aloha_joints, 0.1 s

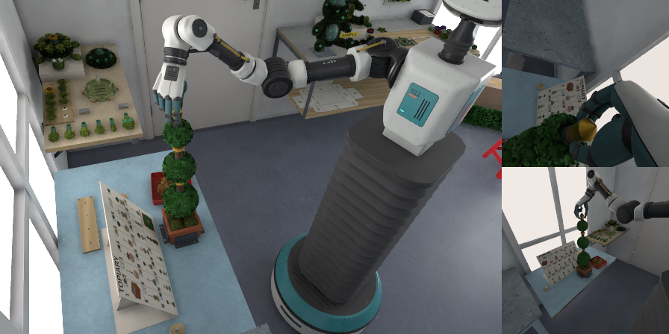R joints 69 32 57 48 -106 -46, 590 -441 566, 0 0 -100, 76 64 0, 29, tips 15 25 125, 23 69 126, 6 69 125, -10 40 66, -21 39 59. Torso joints 455. Base. Camera 1036 241 1197, -53 -46 -71, -73 68 11
[1.203, 0.566, 1.002, 0.834, -1.844, -0.802, 0.30, 0.015, 0.025, 0.125, 0.023, 0.069, 0.126, 0.006, 0.069, 0.125, -0.010, 0.040, 0.066, -0.021, 0.039, 0.059, 0.455, 0.000, 0.000, 0.000]

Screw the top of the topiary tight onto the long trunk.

[1.203, 0.565, 1.002, 0.831, -1.842, -0.797, 0.07, 0.015, 0.031, 0.125, 0.023, 0.063, 0.126, 0.006, 0.063, 0.125, -0.010, 0.040, 0.066, -0.021, 0.039, 0.060, 0.455, 0.000, 0.000, 0.000]
